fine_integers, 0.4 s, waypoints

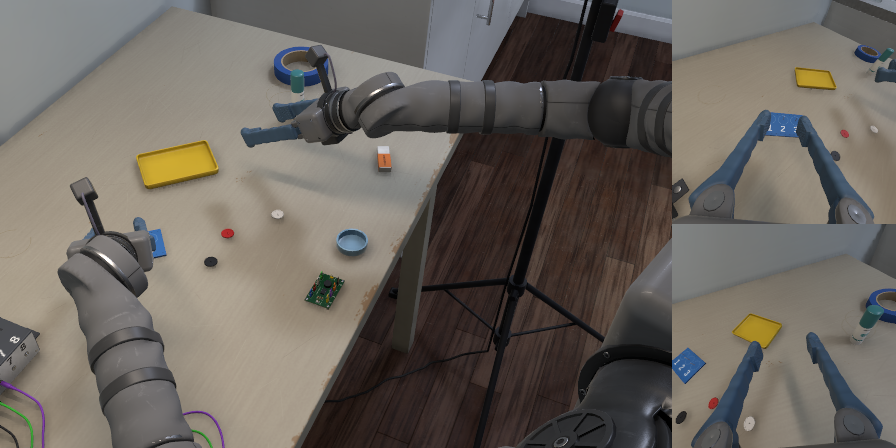R 796 -178 102, 85 14 -51, 16 -99 -1, 70. L 775 138 87, 70 -47 -54, -55 -83 1, 42. Camera 34 497 865, 48 -53 -70, -73 -68 2
79608,-17800,10168,-26417,-2017,-15129,7022,77526,13771,8657,24224,-7222,13276,4177

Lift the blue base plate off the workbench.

86693,-14738,6089,-26875,-1930,-14814,7022,81849,11827,5541,24974,-6561,13235,4177
